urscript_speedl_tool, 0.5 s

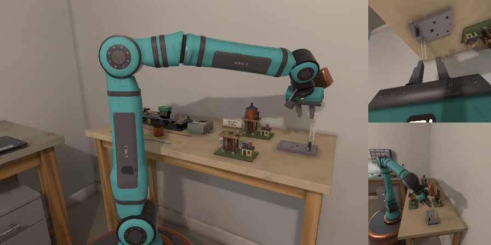R 443 243 875, 36 82 44, -77 0 63, 30. Camera 396, -1 28 96, 100 3 0

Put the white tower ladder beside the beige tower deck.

speedl(in_tool([-0.014, -0.029, 0.033, -0.07, 0.00, -0.11]), a=5)
rq_move(185)
